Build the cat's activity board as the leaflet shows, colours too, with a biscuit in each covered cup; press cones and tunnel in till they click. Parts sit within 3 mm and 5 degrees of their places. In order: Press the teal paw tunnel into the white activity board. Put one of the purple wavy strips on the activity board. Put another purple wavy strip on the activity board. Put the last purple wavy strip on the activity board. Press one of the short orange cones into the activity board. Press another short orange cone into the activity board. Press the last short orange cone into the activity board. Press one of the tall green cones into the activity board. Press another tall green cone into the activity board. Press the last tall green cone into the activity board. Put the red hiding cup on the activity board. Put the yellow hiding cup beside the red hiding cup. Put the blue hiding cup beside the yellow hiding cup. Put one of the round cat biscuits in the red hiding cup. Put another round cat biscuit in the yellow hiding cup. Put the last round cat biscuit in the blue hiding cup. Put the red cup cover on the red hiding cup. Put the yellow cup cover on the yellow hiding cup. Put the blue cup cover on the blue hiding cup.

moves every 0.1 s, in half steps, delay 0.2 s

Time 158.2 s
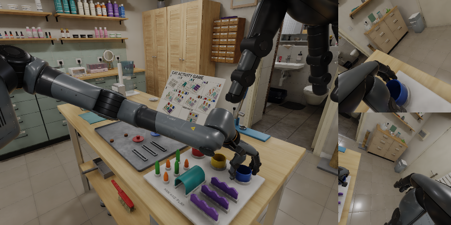C522 R540511300501600500599499512096t517487622i529606623m506607625r482607621e459494230 L567601371499600499407499463064t517494624i527413625m506413625r487460565e452547390

R494500500 L484440497500498500500t500498500i500502500m500503500r500500501
L461438514500490500500t500492500i499508500m500508500e505482516
L435446531500482500500t500488500i499511500m500512500e487500544
L421462545500478500500t500489500i499512500m500512500e475512549
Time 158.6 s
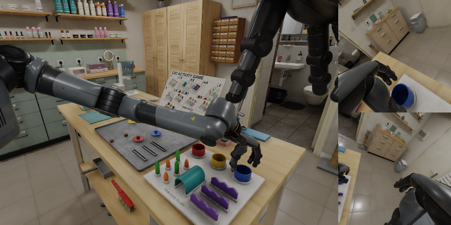C522 R539511300501600500599499512096t517487622i529606623m506607625r482607621e459494230 L565590373499600499408499460061t517492624i527414625m506415625r487460566e451546397

L414478555499474502500t500490500i499511500m500511500
L414490555499474502500t500492500i499506500m500506500
L412496555499476502500t500497500i500504500
L411498556501476503500t500497500m500501500
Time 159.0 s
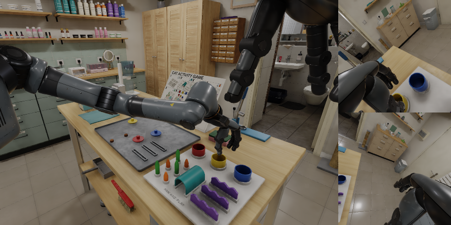C522 R539511301501600500599499512096t517487622i529606623m506607625r482607621e459494230 L549582383501600499417500445034t517479624i526429625m506429625r487460567e441552412

L411500558501476503500t500496499i500504499m500503499r500500499
L411504558499476502500t500498500i500501500m500501500r500499500e462512531
L411506558499474502500r500499500e460510531
L411506556501474503500m500499500r500500501e460510524
